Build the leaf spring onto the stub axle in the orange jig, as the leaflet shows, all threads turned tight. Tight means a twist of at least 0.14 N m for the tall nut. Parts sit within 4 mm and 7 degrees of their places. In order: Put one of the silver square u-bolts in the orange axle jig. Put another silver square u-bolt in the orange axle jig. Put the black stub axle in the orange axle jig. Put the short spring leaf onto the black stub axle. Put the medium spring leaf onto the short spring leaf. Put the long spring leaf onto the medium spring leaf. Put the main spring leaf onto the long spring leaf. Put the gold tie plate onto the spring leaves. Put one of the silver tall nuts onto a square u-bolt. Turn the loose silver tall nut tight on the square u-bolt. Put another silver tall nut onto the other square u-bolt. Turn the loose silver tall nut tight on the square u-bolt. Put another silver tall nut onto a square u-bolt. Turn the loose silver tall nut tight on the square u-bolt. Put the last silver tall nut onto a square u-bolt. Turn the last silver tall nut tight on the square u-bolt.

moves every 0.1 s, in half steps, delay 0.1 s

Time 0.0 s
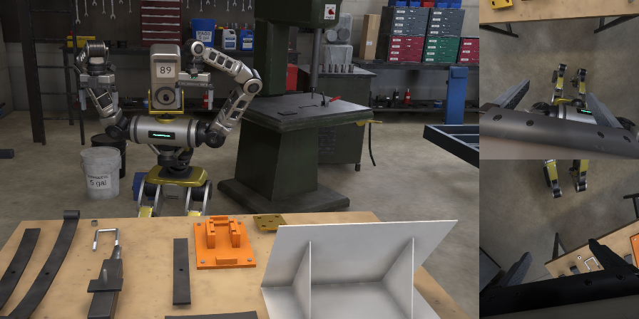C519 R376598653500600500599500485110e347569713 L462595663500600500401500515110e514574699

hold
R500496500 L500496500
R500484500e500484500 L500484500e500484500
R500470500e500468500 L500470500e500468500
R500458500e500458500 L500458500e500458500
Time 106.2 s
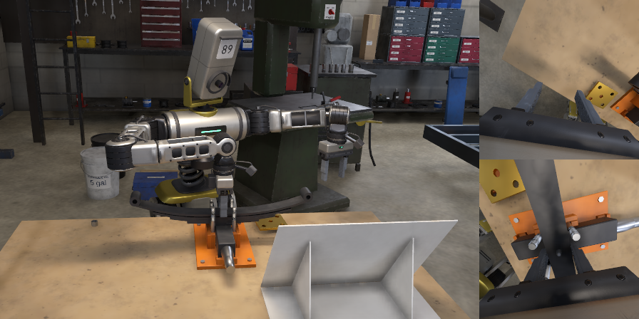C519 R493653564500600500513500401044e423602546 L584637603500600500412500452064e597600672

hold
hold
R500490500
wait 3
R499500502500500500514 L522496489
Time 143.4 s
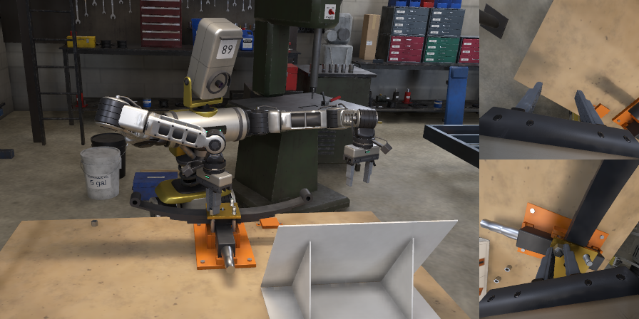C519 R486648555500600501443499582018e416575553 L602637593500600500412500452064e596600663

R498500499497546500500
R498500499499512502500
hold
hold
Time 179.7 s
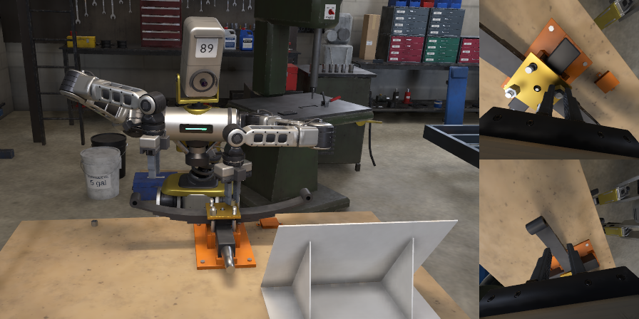C519 R441625564500600500513500599030e377565597 L500648572500600500585500552018e568598596

L500500500498620499500
L501500498500620500500
L501500498500620500500
L501500498498618499500
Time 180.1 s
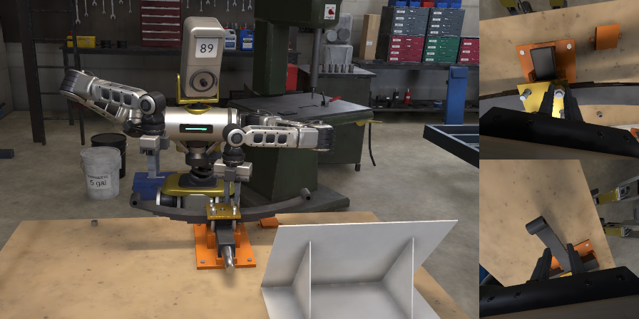C519 R441625564500600500513500599030e377565597 L500648572500600500595500468018e568600596

L501500498498618499500e498502499
L501500498498620499500
L501500498498620499500
L501500498500620500500
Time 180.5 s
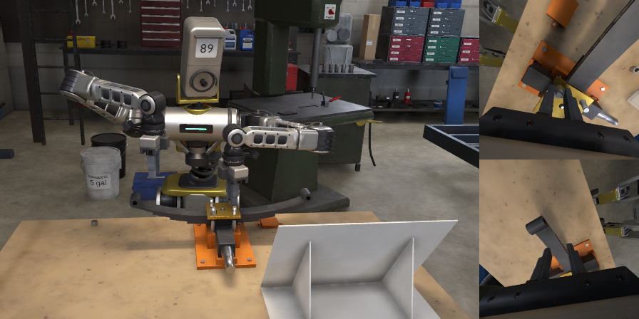C519 R441625564500600500513500599030e377565597 L500648572500600501537501407018e568601595

L501500498500618500500
L500500500500618500500e498500499
L500500500498620499500
L500500500498620499500
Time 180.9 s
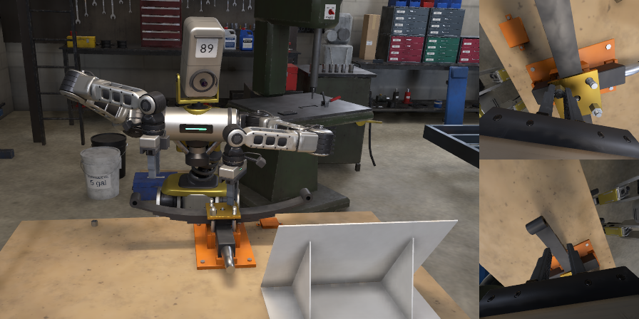C519 R441624564500600500513500599030e377565597 L500648572500600501453501412018e567603595

L500500500500620500500
L501500498500618500500
L500500500500618500500
L500500500500620500500e500500500
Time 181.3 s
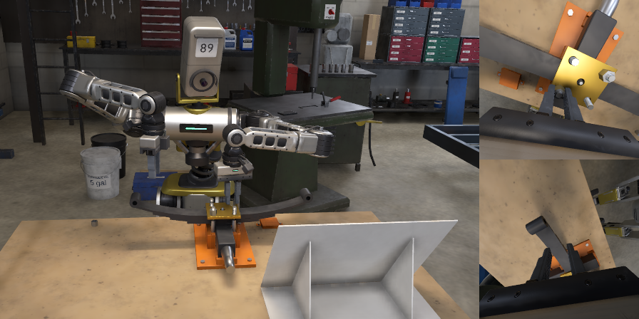C519 R441625564500600500513500599030e377565597 L500648572500600500402500480018e567604595

L500500500500620500500
L500500500500618500500
L500500500500618500500
L500500500500594500500
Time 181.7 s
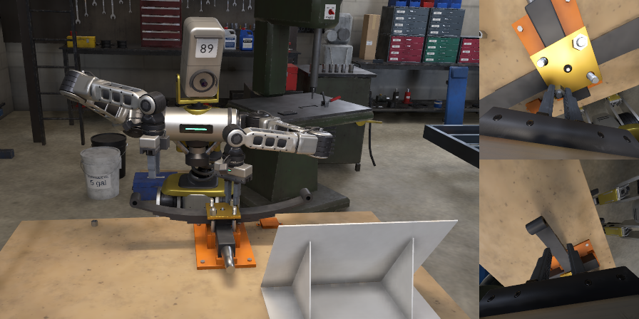C519 R441625564500600500513500599030e377565597 L500648572500600500421500562018e567605595

L500500500500548500500
hold
hold
L500500500500500500511
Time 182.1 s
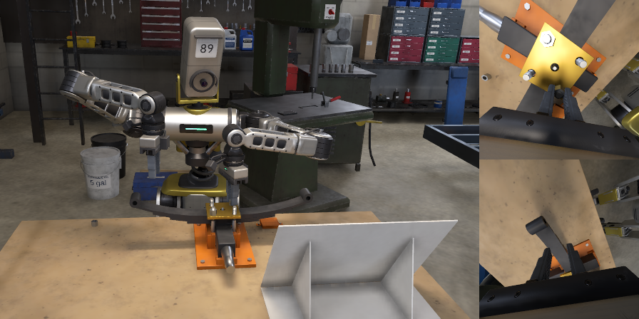C519 R441624564500600500513500599030e377565597 L500648572500600500454500589018e567606595

hold
hold
hold
L500500500500492500500
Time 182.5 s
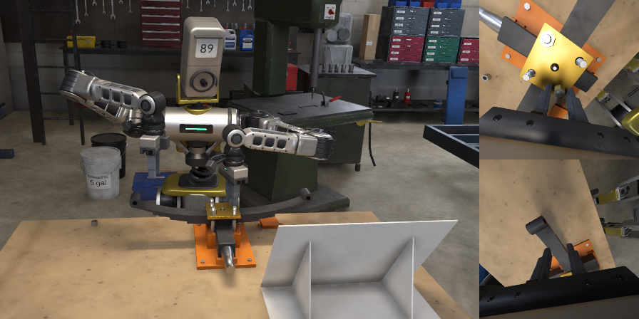C519 R441625564500600500513500599030e377565597 L500648572500600500454500589029e567606595

L500500500500452500500
L500500500500408500500e503488503
L500500500500384500500
L500498500498380499500
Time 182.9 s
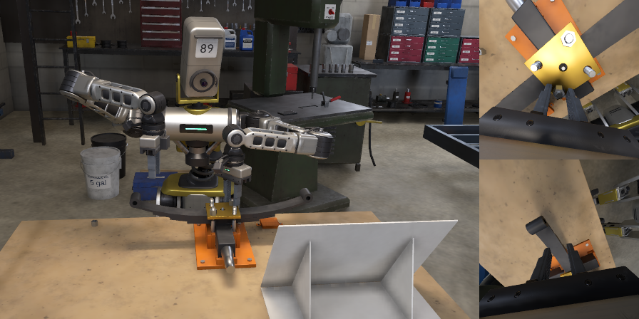C519 R441624564500600500513500599030e377565597 L500649572500600500420500560029e567605595

L500500500498380499500
L500500500500382500500
L500500500499382502500
L501500498500380500500
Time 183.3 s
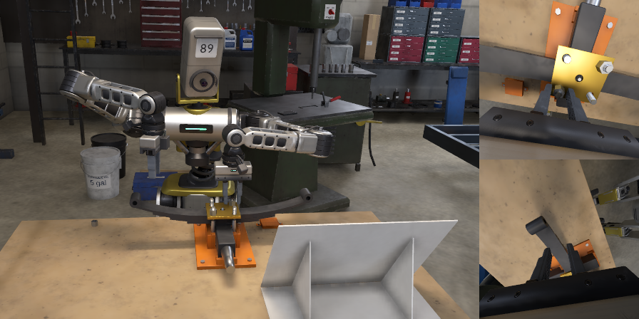C519 R441625564500600500513500599030e377565597 L500648572500600500402500478029e567604595

L500500500500380500500e502492501
L500500500500382500500
L500500500500382500500
L500500500500380500500
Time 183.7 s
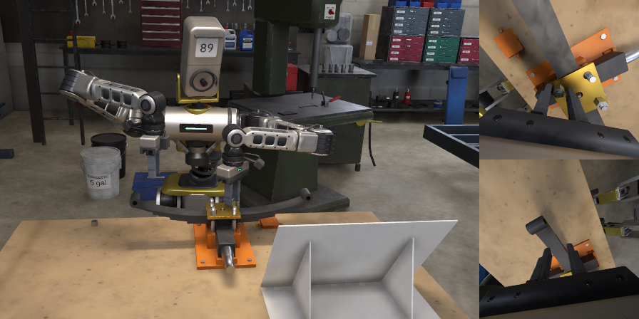C519 R441624564500600500513500599030e377565597 L500648572500600500454500411029e567603595

L500500500498380499500e503488503
L500500500498380499500
L500500500500382500500
L500500500499382502500
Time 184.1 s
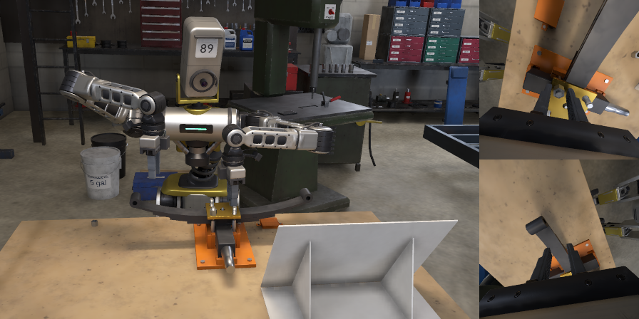C519 R441625564500600500513500599030e377565597 L500648572501600500539500408029e567601595

L500500500500380500500
L500500500500380500500e497488500
L500500500500382500500
L500500500500382500500
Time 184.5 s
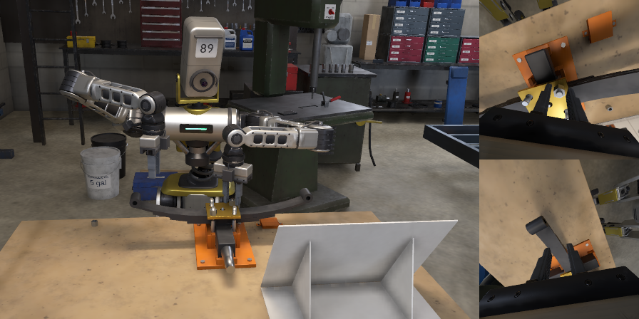C519 R441624564500600500513500599030e377565597 L500649572500600500596500471029e568600595

L500500500500380500500
L500500500500380500500
L500500500500382500500
L500500500500390500471e499486502
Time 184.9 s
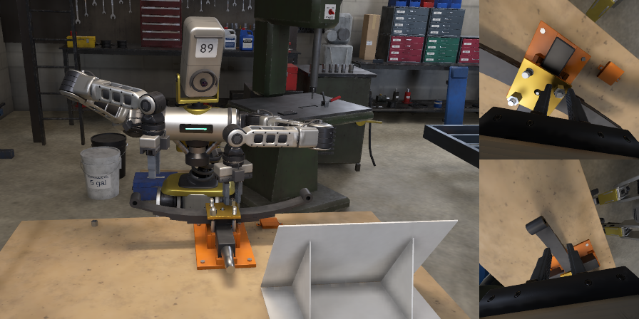C519 R441625564500600500513500599030e377565597 L500648572500600500584500554029e568599596

L500500500500428500500
hold
L500498500500496500500
L500498500500508500500
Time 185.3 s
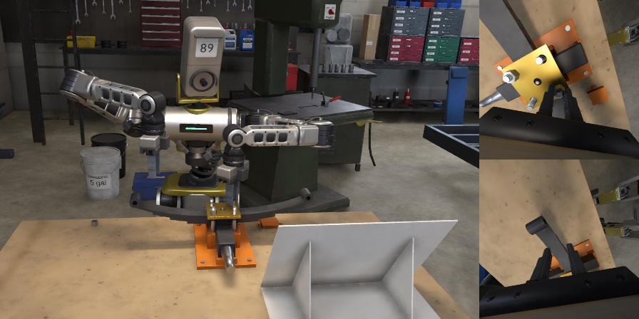C519 R441625564500600500513500599030e377565597 L500649572500600500554500584018e568597596

L500498500500548500500
L500500500500594500500
L500500500500616500500
L500500500500618500500
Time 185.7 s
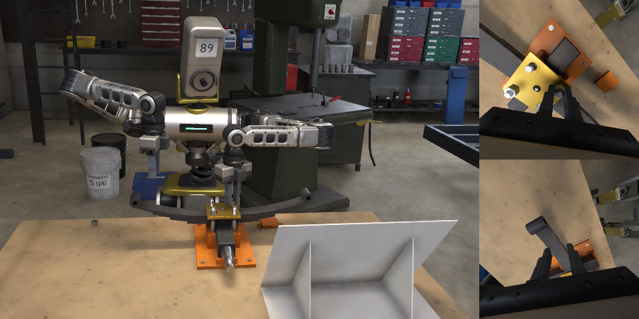C519 R441625564500600500513500599030e377565597 L500649572500600500585500552018e568598596

L500500500500618500500
L500500500500620500500e498504499
L500500500500620500500
L500500500500620500500
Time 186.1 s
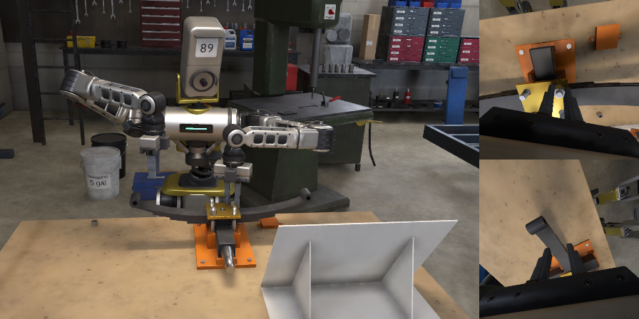C519 R441625564500600500513500599030e377565597 L500649572500600500595500468018e568600596

L500500500500620500500
L500500500500618500500
L500498500500618500500e500498500
L501498498500620500500
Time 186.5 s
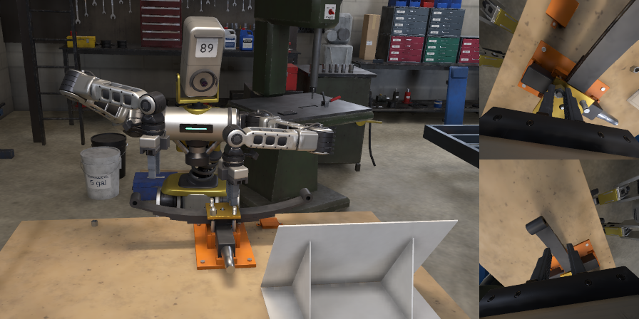C519 R441625564500600500513500599030e377565597 L500649572500600500537500407018e568602595

L501500498500620500500
L501500498499620502500
L500500497499620502500
L500500497499618502500
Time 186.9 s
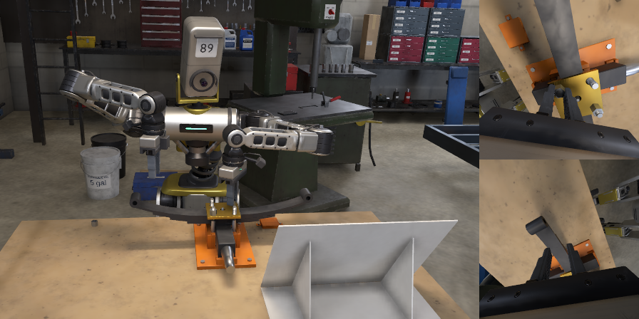C519 R441624564500600500513500599030e377565597 L500649572500600501452501412018e567603595

L500500497497618500500
L498500499497620500500e500500500
L498500499499620502500
L500500497499620502500
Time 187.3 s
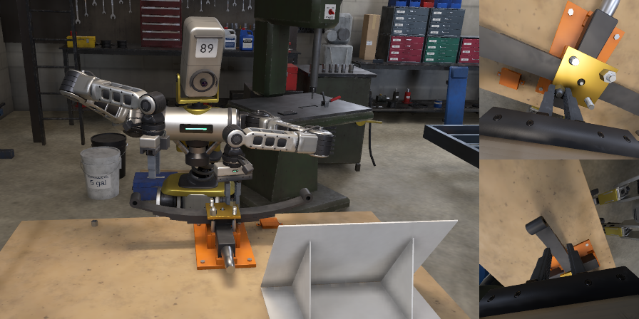C519 R441625564500600500513500599030e377565597 L500649572500600501402501480018e567604595

L501500498499620502500
L501500498497618500500
L500500500498618499500
L498500499500612500500e498498499
